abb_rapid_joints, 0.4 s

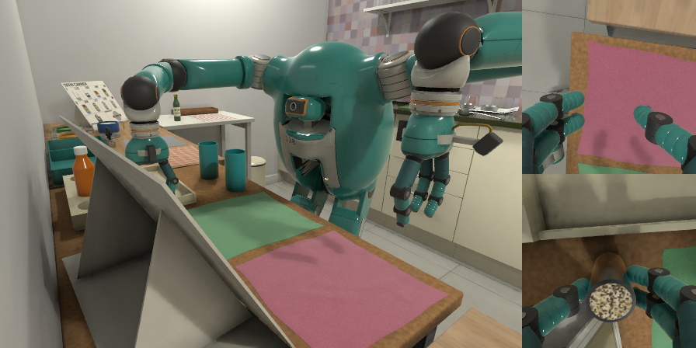R joints 102 42 -78 69 -89 84 66, 600 -117 858, 0 0 -100, -95 30 0, 32, tips 0 -25 146, 12 24 147, -12 23 147. L joints 90 94 -67 103 -79 86 20, 469 395 939, 0 -1 -100, 98 -20 0, 45, tips 0 31 145, 12 -30 147, -12 -30 147. Torso joints 427. Base. Camera 947 482 1138, -74 -60 -32, -63 78 1
T_ROB_R: MoveAbsJ [102.2,42.3,-77.6,69.0,-88.9,83.8,66.1], vmax, fine, tool0;
T_ROB_R: g_MoveTo 31.5;
T_ROB_R: Set_thumb [0.0,-25.0,145.9];
T_ROB_R: Set_index [11.5,23.9,146.8];
T_ROB_R: Set_middle [-11.5,23.4,146.9];
T_ROB_L: MoveAbsJ [90.2,93.5,-67.4,102.7,-79.4,86.1,19.7], vmax, fine, tool0;
T_ROB_L: g_MoveTo 44.7;
T_ROB_L: Set_thumb [0.0,31.4,145.3];
T_ROB_L: Set_index [11.5,-30.4,146.7];
T_ROB_L: Set_middle [-11.5,-30.4,146.7];
Set_torso [427.2];
Set_base [0.0,0.0,0.0];

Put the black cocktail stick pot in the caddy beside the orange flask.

T_ROB_R: MoveAbsJ [103.0,42.7,-77.3,69.4,-88.4,84.7,66.3], vmax, fine, tool0;
T_ROB_R: g_MoveTo 14.5;
T_ROB_R: Set_thumb [0.0,-7.0,138.9];
T_ROB_R: Set_index [11.5,10.9,142.6];
T_ROB_R: Set_middle [-11.5,10.4,142.7];
T_ROB_L: MoveAbsJ [90.2,93.6,-67.4,102.8,-79.4,86.0,19.7], vmax, fine, tool0;
T_ROB_L: g_MoveTo 45.1;
T_ROB_L: Set_thumb [0.0,31.8,145.6];
T_ROB_L: Set_index [11.5,-30.7,146.8];
T_ROB_L: Set_middle [-11.5,-30.7,146.8];
Set_base [-0.2,0.0,0.0];
